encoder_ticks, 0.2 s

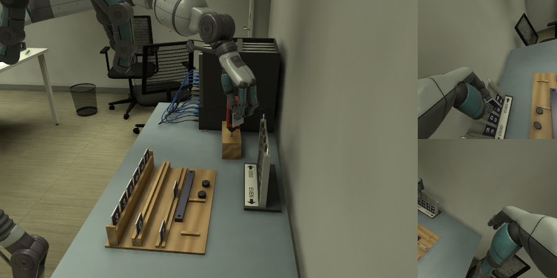R joints 16 124 23 119 101 -58 45, 605 -339 1339, 0 0 -100, 100 0 0, 119, tips 21 -14 152, 30 130 154, 6 130 155. L joints 124 47 -112 91 103 -38 -9, 818 178 1045, 3 -1 -100, -68 73 -3, 0, tips 21 -48 153, 30 -68 154, 6 -68 154. Torso joints 489. Base. Camera 808 -720 1433, -7 88 -47, 100 8 0
2226,3458,2314,3403,3203,1390,2559,119,21,-14,152,30,130,154,6,130,155,3460,2584,772,3085,3220,1613,1949,0,21,-48,153,30,-68,154,6,-68,154,489,0,0,2048

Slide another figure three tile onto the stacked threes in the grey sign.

2228,3458,2315,3403,3203,1390,2558,119,21,-14,152,30,130,154,6,130,155,3490,2578,729,3086,3131,1641,2115,0,23,-62,148,30,-60,151,6,-63,152,489,0,0,2048
